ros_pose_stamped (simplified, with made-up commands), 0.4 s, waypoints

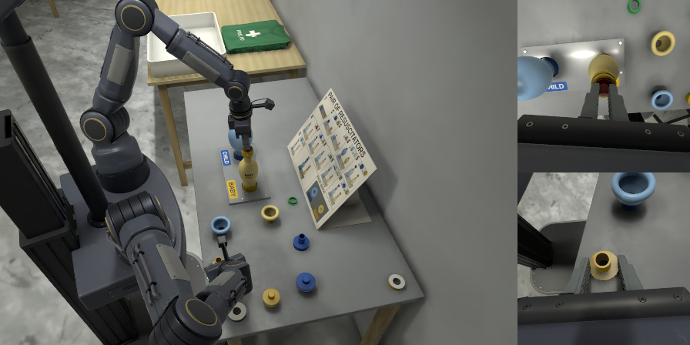R 233 -214 752, 0 68 -73, 100 0 0, 39. L 448 47 938, 7 -3 -100, -41 -91 0, 13. Base. Camera 94 -796 1749, 30 63 -72, 90 -44 -1
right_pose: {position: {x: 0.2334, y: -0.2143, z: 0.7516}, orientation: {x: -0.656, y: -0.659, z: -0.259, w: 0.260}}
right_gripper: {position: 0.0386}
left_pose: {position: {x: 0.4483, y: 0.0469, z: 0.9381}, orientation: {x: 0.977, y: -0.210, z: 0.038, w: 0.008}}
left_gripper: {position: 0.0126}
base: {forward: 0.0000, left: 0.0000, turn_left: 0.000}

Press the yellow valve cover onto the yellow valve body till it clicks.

right_pose: {position: {x: 0.2330, y: -0.2146, z: 0.7508}, orientation: {x: -0.657, y: -0.659, z: -0.259, w: 0.259}}
left_pose: {position: {x: 0.4519, y: 0.0457, z: 0.9315}, orientation: {x: 0.978, y: -0.210, z: 0.003, w: 0.001}}
left_gripper: {position: 0.0000}
base: {forward: 0.0001, left: 0.0001, turn_left: 0.000}
